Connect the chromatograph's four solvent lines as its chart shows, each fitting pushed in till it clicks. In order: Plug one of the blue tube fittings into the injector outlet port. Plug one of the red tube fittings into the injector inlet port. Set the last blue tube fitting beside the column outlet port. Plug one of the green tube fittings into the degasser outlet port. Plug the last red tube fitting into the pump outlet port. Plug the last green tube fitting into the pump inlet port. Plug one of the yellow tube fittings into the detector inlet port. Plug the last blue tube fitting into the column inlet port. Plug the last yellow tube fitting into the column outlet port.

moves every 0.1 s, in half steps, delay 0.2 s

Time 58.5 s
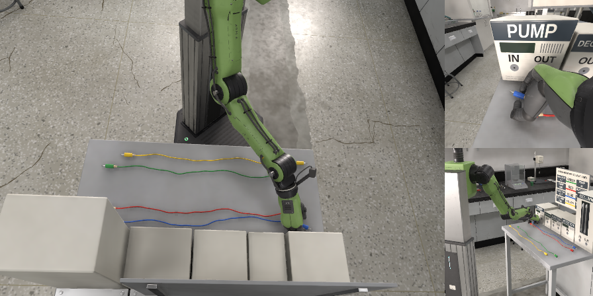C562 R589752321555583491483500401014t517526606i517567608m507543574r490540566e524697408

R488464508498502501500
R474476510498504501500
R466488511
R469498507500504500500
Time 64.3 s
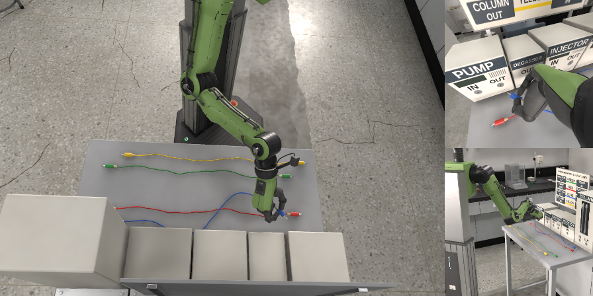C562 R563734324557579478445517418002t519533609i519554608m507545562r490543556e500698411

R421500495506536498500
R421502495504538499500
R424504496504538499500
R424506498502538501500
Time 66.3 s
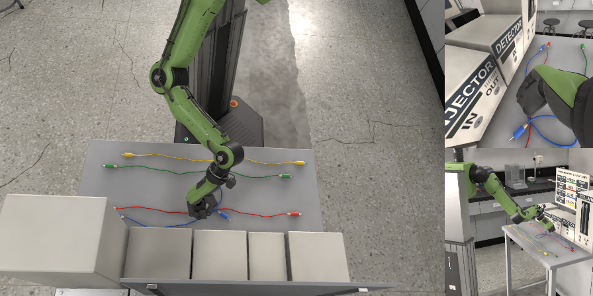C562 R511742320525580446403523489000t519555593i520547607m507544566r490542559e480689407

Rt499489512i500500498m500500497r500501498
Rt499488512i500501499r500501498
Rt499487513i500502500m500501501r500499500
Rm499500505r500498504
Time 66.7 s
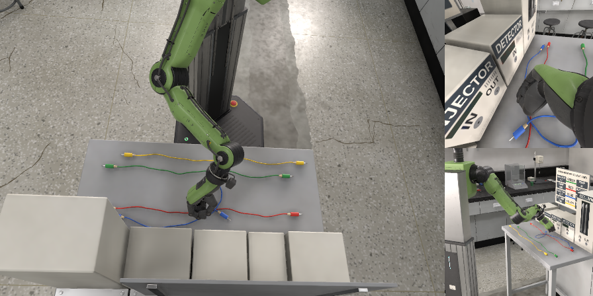C562 R511742320525580446403523489000t519554594i520548607m507544562r490544556e480689407

Rt499488511m499499507r500497506
Rm500499506r500498505
Rm500500504r500499503
Rt499490509i500498497r500500502
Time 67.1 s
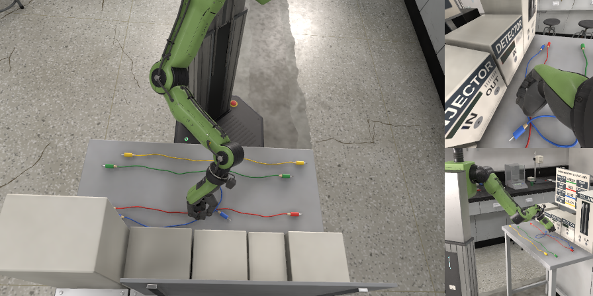C562 R511742320525580446403523489000t519552596i519550610m506544566r490542559e480689407

Rm500500501r500500501
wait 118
R501500502500494500500t499489509i500500497
R503502503499486502500t499485509i500507498m500500502r500500501
R504502505497476505500t499478510i499514498r500500503
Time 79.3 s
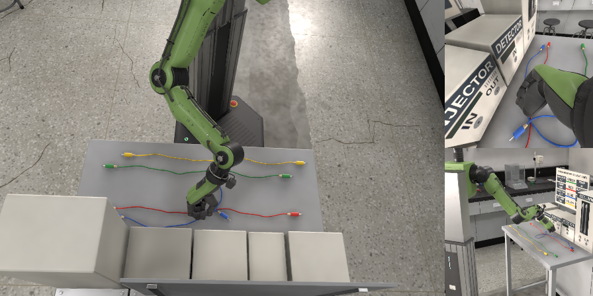C562 R511742320525580446403523489000t519552597i519551610m507543570r490541563e479689408

R504502505497472505500t499477509i499515498m500500502
R506502506497468505500m500500502
R507504508495466506500m500500502r500500501
R507504510496464507500t500498500
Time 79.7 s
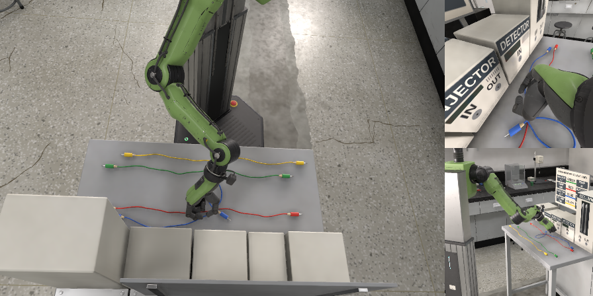C562 R512743321530580449405520474005t518533606i518563608m507543572r490541565e476688409

R507504510496464507500
R509502510496464507500
R509502510496464507500
R510502512495464506500
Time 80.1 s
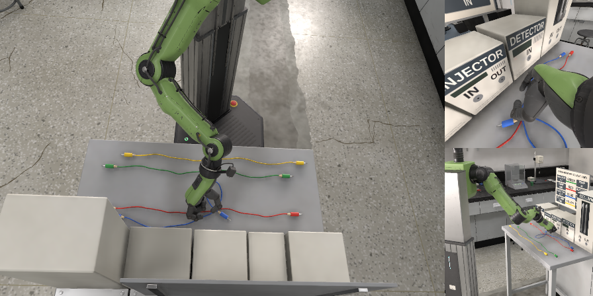C562 R513743323539581456414514451014t518527606i518568608m507543574r490541566e470686412

R509502514494464506500
R509502514494464508500
R509502514494466508500
R508500512495470506500
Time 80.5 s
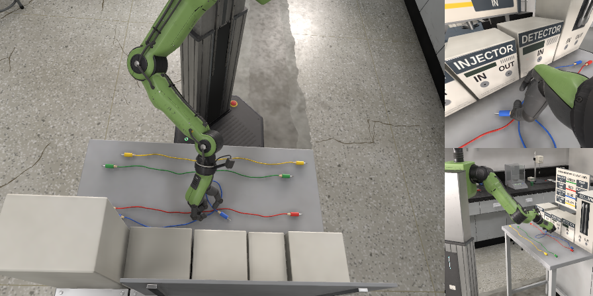C562 R516744325545582464429508430014t518527606i518568608m507543574r490541566e464683414

R508500512495472506500
R505500511495478506500
R504500507497484503500
R504500505498490501500
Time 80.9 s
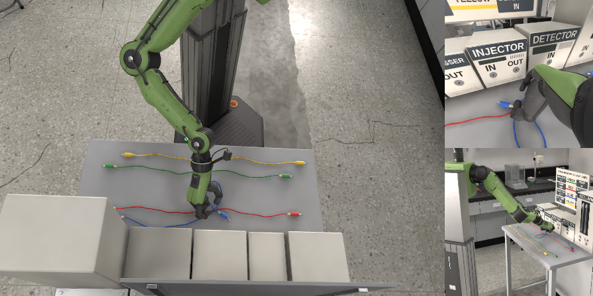C562 R517744328548583471447502415014t518527606i518568608m507543574r490541566e460679414

R501502504498494501500
hold
hold
R501498502500500500500
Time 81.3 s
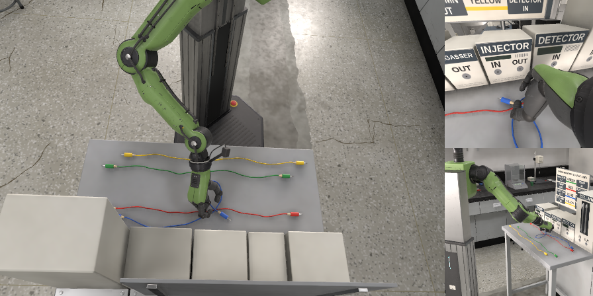C562 R518744330549583474454500411014t518527606i518568608m507543574r490541566e458678415

hold
R500500500
hold
R502502499
R509506495
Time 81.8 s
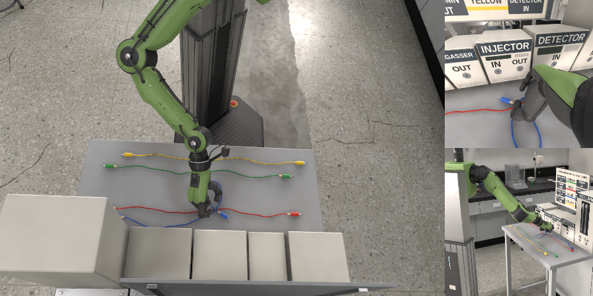C562 R518744330549583474455499411014t518527606i518568608m507543574r490541566e458678415

R517512493500502500500
R524520489
R528524487
R528524487
